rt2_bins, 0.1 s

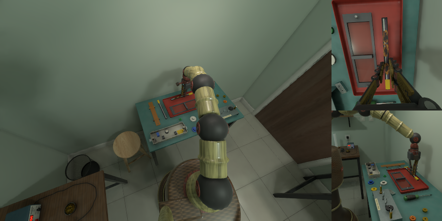R 810 -112 822, 0 0 -100, 98 21 -1, 15. Base. Camera 52 180 1745, 54 -8 -83, -15 -99 0

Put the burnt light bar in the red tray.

0 128 128 127 128 128 128 236 128 128 128
